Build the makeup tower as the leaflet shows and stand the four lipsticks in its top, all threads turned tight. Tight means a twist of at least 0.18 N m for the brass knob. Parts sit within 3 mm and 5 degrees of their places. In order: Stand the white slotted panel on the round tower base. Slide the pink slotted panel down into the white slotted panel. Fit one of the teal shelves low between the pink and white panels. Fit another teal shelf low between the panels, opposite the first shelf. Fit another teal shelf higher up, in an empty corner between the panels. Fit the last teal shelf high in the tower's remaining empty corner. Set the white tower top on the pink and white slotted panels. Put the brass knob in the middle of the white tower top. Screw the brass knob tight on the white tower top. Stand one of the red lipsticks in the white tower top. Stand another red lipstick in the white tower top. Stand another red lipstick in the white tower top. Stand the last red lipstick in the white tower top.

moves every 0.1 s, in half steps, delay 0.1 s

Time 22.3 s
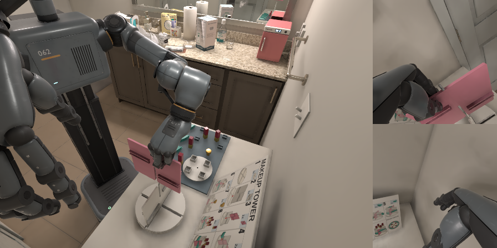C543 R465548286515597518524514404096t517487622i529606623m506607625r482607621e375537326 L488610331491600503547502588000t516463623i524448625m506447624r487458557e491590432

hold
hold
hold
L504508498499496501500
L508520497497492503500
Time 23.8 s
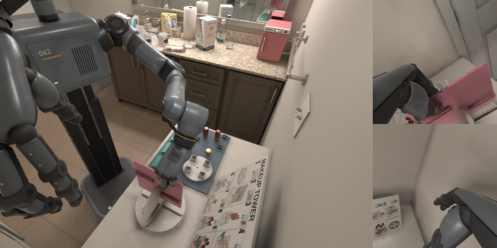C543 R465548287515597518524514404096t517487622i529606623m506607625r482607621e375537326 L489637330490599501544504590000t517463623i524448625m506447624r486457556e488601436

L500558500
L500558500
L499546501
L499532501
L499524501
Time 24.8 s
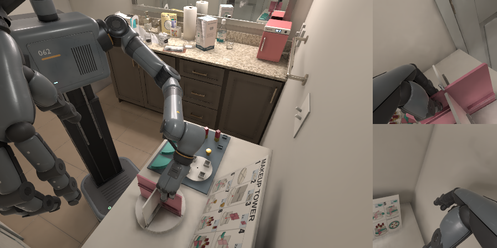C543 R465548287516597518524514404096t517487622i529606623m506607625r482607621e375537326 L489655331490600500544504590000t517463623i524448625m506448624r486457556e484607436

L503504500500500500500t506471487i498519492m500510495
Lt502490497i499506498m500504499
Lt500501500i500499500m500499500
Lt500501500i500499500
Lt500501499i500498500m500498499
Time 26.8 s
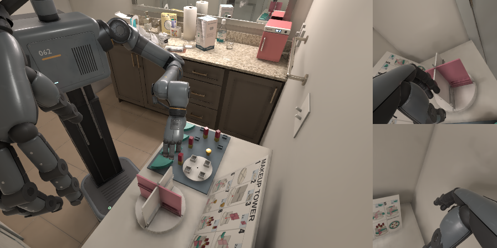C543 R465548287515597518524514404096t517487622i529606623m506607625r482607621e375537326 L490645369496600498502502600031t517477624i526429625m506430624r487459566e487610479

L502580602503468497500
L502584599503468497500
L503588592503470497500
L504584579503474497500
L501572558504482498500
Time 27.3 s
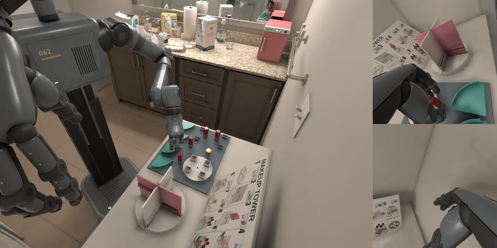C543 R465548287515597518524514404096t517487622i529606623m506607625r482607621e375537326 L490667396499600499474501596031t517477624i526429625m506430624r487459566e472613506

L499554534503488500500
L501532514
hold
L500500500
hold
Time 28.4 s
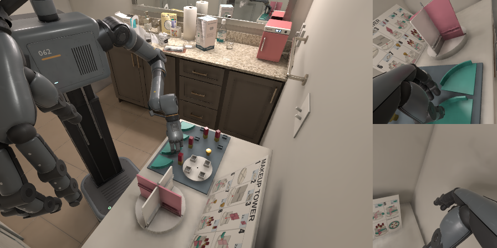C543 R465548287515597518524514404096t517487622i529606623m506607625r482607621e375537326 L490681402500600500468500595019t517471624i525436625m506435624r487459566e462618510

L500520500t500495500i499506500m500505500
L500514500t500495500i499506500m500505500
L499508501t500495500i499507500m500505500
Lt500495500m500505500
Lt500495500i500504499m500505500
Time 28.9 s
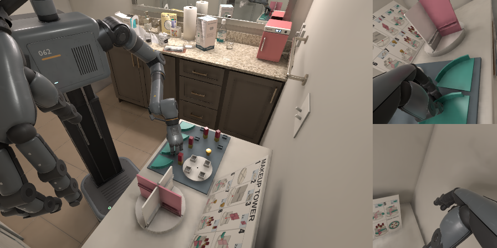C543 R465548287515597518524514404096t517487622i529606623m506607625r482607621e375537326 L490686401500600500468500595004t517464624i524445625m506443625r487459566e461620509

L500500500t500498500m500505500
L500498500t500494498i500506498m500501499
L500490500t501488495i499509497m500503497r500500497
L500478500t502483493i499510496m500505496
L500464500t502485494r500500497
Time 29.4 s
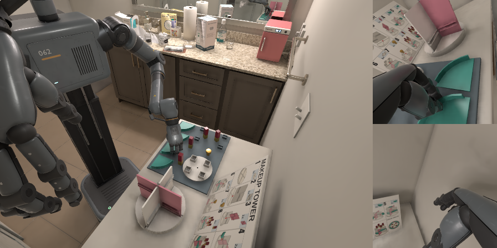C543 R465548287515597518524514404096t517487622i529606623m506607625r482607621e375537326 L490686401500600500468500595000t517462624i524448625m506446624r487459566e461619509

L499456501t502485494i499510496r500500497
L499468501r500500497
L500488500
Lr500500497
hold
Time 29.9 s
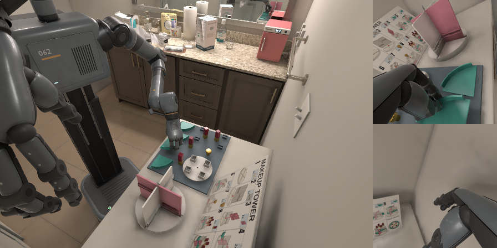C543 R465548287515597518524514404096t517487622i529606623m506607625r482607621e375537326 L489678402500600500468500595000t516461623i524448625m506447624r487459561e463617511

L499496499
L500476494t503485495r500499498
L499452486501502499500
L500426465
L499408439501502501500r500499499
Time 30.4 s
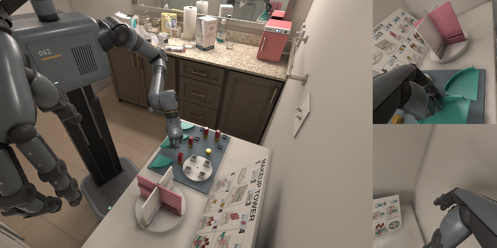C543 R465548287515597518524514404096t517487622i529606623m506607625r482607621e375537326 L490673400501600500468500595000t517461623i524448625m506447624r487458558e464616510

L500404416
L500412402500502500500
L501418392500504500500
L500422387
L500430384499504501500
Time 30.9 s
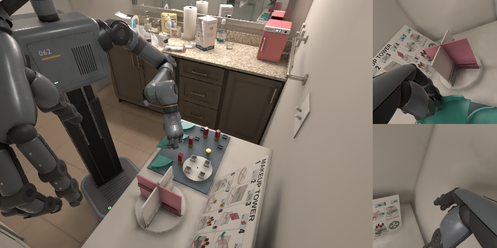C543 R465548287515597518524514404096t517487622i529606623m506607625r482607621e375537326 L490650377500600500470500595000t517461623i524448625m506447624r486457557e478617489

L499438380
L500446375499504499500
L500454373
L500466370499502499500
L501478365497504500500
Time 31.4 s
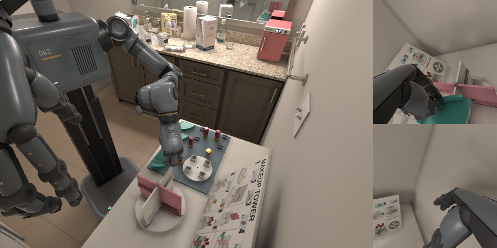C543 R465548287515597518524514404096t517487622i529606623m506607625r482607621e375537326 L490634345500600500472500596000t517461623i524448625m506447624r486457557e485613454

L501502368
L500528375499502499500
L501562404
L503588435496502499500
L503588470
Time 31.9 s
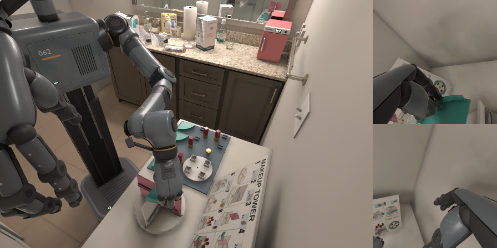C543 R465548286515597518524514404096t517487622i529606623m506607625r482607621e375537326 L490637312500600501475499597000t517461623i524448625m506447624r486457557e478603424

L504568493
L503540503
hold
hold
hold
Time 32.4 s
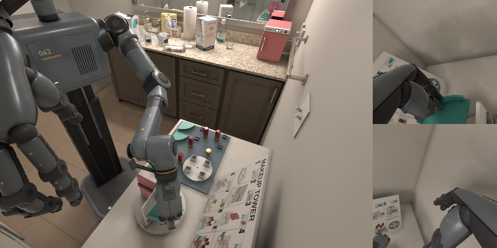C543 R465548287515597518524514404096t517487622i529606623m506607625r482607621e375537326 L491652308500600499475501597000t517461623i524448625m506447624r486457557e473606421

L501520501500494500500
L503544503500486503500
L503566503500482506500
L501580501500480506500
L501578501500486503500
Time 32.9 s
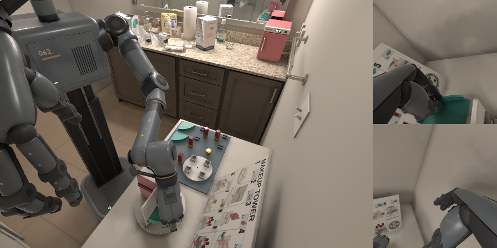C543 R465548287515597518524514404096t517487622i529606623m506607625r482607621e375537326 L491660308498600499467500595000t517461623i524448625m506447624r486457557e470608420

L499566501t504484494m500505498
L499540504
L498516509
L496502510
L496498513
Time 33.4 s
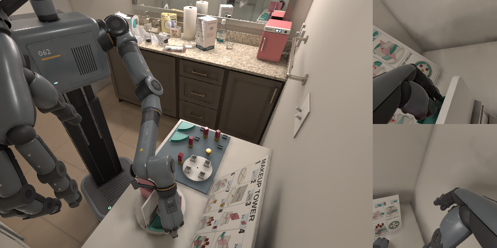C543 R465548286515597518524514404096t517487622i529606623m506607625r482607621e375537326 L491674309497600499462500592000t517461623i524448625m506447624r486457557e465612419

L496498516
L496498516
L495498514
L495500514
L498500511
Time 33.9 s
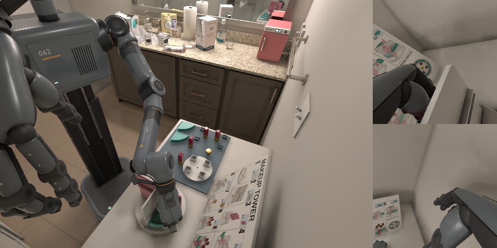C543 R465548287515597518524514404096t517487622i529606623m506607625r482607621e375537326 L490674313497600499462500592000t517461623i524448625m506447624r486457557e467615424

hold
hold
hold
Lt501492497i500505498m500502499
Lt500499500i500500501m500501500
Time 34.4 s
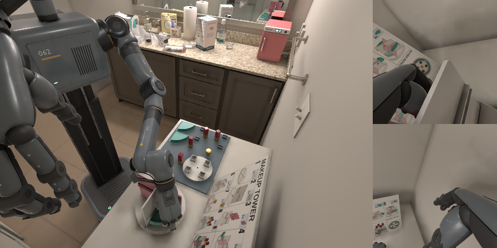C543 R465548286515597518524514404096t517487622i529606623m506607625r482607621e375537326 L490674314497600499462500593000t517461623i524448625m506447624r486457557e468616425

L499498501t500501500i500499500m500499500
Lt500502500i500499500m500498500
L501496501t500502500i500498500m500498500
L501492501t500502500i500497500m500497500e509494502
L500476500t500508500i501489499m500492500r500501504
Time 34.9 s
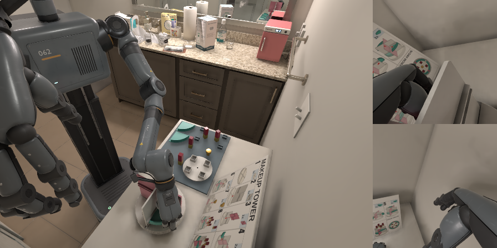C543 R465548287515597518524514404096t517487622i529606623m506607625r482607621e375537326 L490674315497600499462500592003t517464624i524445625m506444624r486457557e468616426

L500452500t500513500i501485499m500486500r500502506
L500418503r500502507
L500390508500504500500t500507500i501492500r500501505
L504378528500518500500r500500504
L510386555501536499500
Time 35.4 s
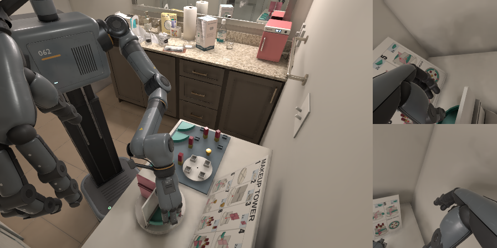C543 R465548287515597518524514404096t517487622i529606623m506607625r482607621e375537326 L490654316497600499464500593030t517476624i526430625m506430624r487460564e473613428

L516408590501558499500
L521438617501576499500r500500501
L525470631500586500500
L525490633500588500500
L523508635500590500500
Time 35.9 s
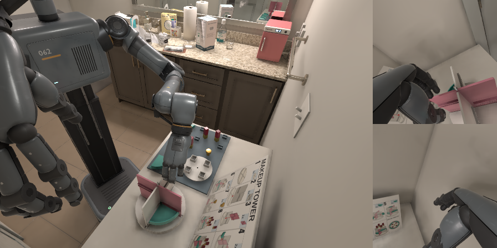C543 R465548287515597518524514404096t517487622i529606623m506607625r482607621e375537326 L495637343499600500524500597031t517477624i526429625m506430624r487460567e488608448

L522518633500590500500
L522526631500588500500
L525532631501588501500
L526540632503588500500
L525544631500586500500
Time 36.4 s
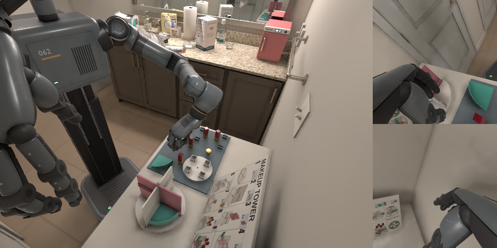C543 R465548287515597518524514404096t517487622i529606623m506607625r482607621e375537326 L500643378500600501587500550031t517477624i526429625m506430624r487460567e493604467

L522550628500586500500e508478542
L521552625503584500500e516452545
L521554625503582500500e519440544
L523556626501582501500e512448543
L521560622501580501500e505456542
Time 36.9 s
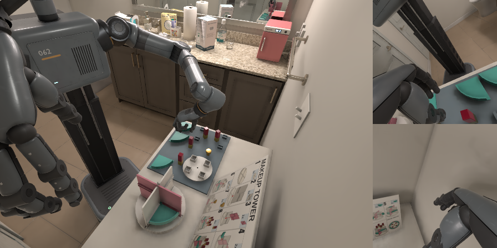C543 R465548287515597518524514404096t517487622i529606623m506607625r482607621e375537326 L506656411501600500597499476031t517477624i526429625m506430624r487460567e495595479

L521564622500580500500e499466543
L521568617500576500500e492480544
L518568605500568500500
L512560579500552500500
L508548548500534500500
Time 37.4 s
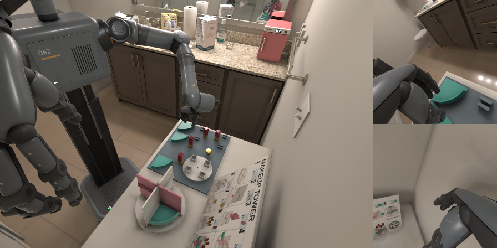C543 R465548287515597518524514404096t517487622i529606623m506607625r482607621e375537326 L511672441500600500560500420031t517477624i526429625m506430624r487460567e494587491

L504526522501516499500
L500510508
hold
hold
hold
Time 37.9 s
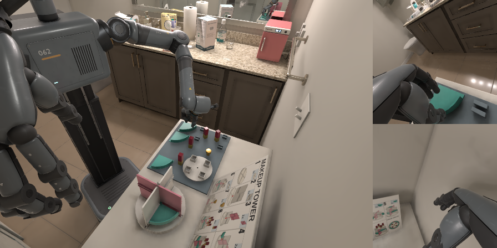C543 R465548287515597518524514404096t517487622i529606623m506607625r482607621e375537326 L512677445500600500551500414031t517477624i526429625m506430624r487460567e493588493

L511490494
L522482490
L526496489500502500500
L524514489
L515514492
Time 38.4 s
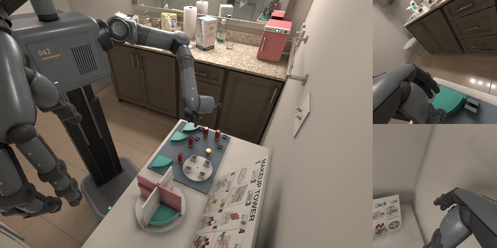C543 R465548287515597518524514404096t517487622i529606623m506607625r482607621e375537326 L516676444500600500551500414031t517477624i526429625m506430624r487460567e494588491

hold
hold
hold
hold
L504514498t500497500i500502500m500502500
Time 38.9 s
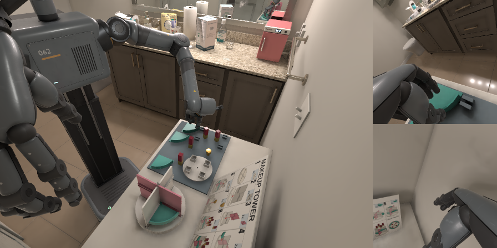C543 R465548287515597518524514404096t517487622i529606623m506607625r482607621e375537326 L518677443500600500551500414031t517477624i526429625m506430624r487460567e494590490

L508528497t500495500i500505500m500505500
L506532497499498501500t500495500
L504530498t500495500i500505500m500505500
L501528501t500496500i500505500m500505500
L500522500t500496500i500505500m500505500
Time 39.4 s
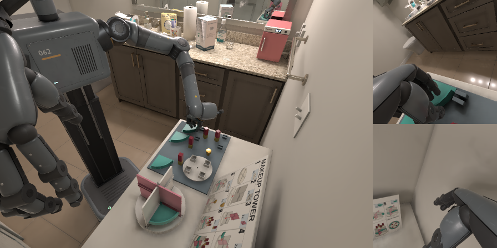C543 R465548287515597518524514404096t517487622i529606623m506607625r482607621e375537326 L519684442500600500552500414019t517471624i525435625m506435624r487460567e494594487

L499514499t500496500i500505500m500505500
Lt500496500i500505500m500505500
L500506500t500496500i500505500m500505500
Lt500496500i499506500m500505500
Lt500495500i499506500m500505500
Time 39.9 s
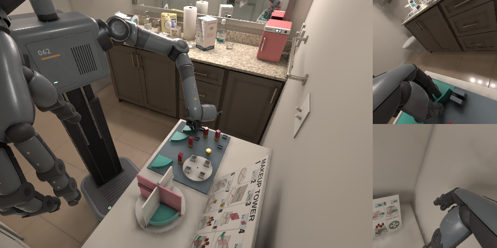C543 R465548287516597518524514404096t517487622i529606623m506607625r482607621e375537326 L519686443500600500552500414007t517466624i525441625m506443625r487460567e493595486

Lt500500499i499507500m500505500
Lt501493498i500505498m500502499
L500506500t502479492i499511495m500508495r500500498
L500496500t505466484i499515492m500513491r500500497
L500482500t505464481i499515492m500515490
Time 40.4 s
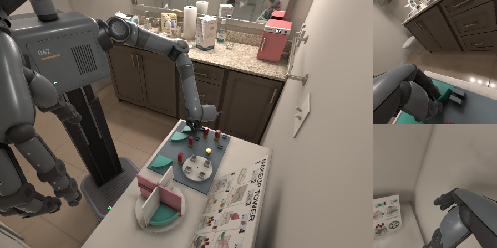C543 R465548287515597518524514404096t517487622i529606623m506607625r482607621e375537326 L519686443500600500551500414000t517462623i524447624m506447624r487459566e493595486

L500462500i499516492m500517490r500500497
L497452500i499518491r500500497
L499466501
Lr500500497
hold
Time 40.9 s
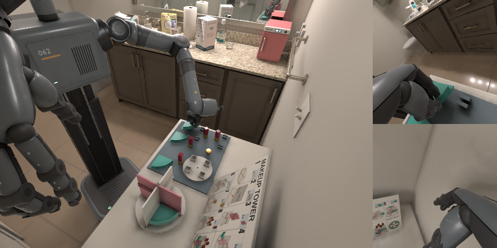C543 R465548287516597518524514404096t517487622i529606623m506607625r482607621e375537326 L519678443500600500551500414000t517460622i524446624m506447624r487459561e494591489

hold
Lt505467483r500499497
L499496499
L494480492500490500500
L486462479501478501500
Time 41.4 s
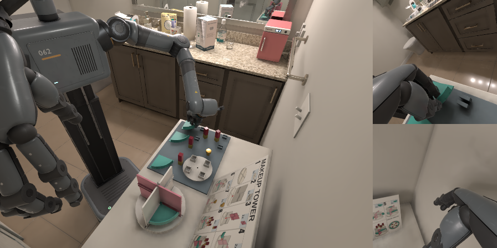C543 R465548287515597518524514404096t517487622i529606623m506607625r482607621e375537326 L519678442500600500552500415000t517460622i524446624m506447624r487459557e494591489

L474454457501454501500r500499499
L463456437503430503500
L455462424503418503500
L451470420502412504500e504502490
L449476419500410506500
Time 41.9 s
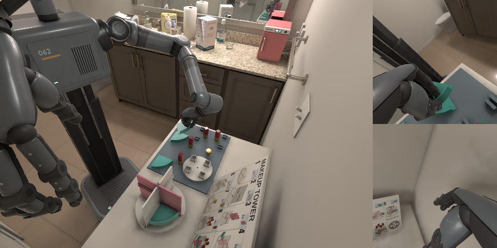C543 R465548287515597518524514404096t517487622i529606623m506607625r482607621e375537326 L510667427499600501589501455000t517460622i524446624m506447624r486458556e495591486

L451480420500412506500
L450484422500412506500
L448488420499410504500
L449492419497410503500
L449494419497408503500e490496529
